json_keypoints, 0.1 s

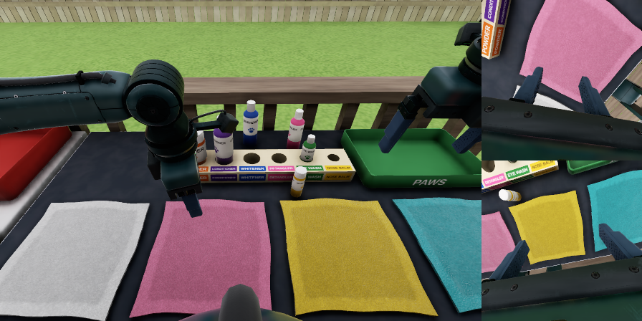R 405 -292 253, 18 0 -98, -1 -100 0, 110. L 388 87 148, 8 -6 -99, -97 -24 -7, 57. Base. Head 0 42. Camera 113 0 481, 74 0 -67, 0 -100 0
{"right": {"points": [384.4, -292.4, 371.2, 406.0, -227.5, 253.1, 404.9, -357.5, 253.0]}, "left": {"points": [378.3, 93.9, 267.6, 350.8, 77.3, 145.6, 425.8, 95.9, 150.8]}, "base": [0.0, 0.0, 0.000], "head": [-0.001, 0.731]}

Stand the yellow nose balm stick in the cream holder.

{"right": {"points": [384.5, -292.6, 370.9, 406.1, -227.7, 252.8, 404.9, -357.7, 252.7]}, "left": {"points": [368.5, 114.2, 260.1, 335.5, 105.0, 138.7, 412.2, 115.5, 141.8]}, "base": [-0.1, 0.0, 0.000], "head": [-0.004, 0.733]}
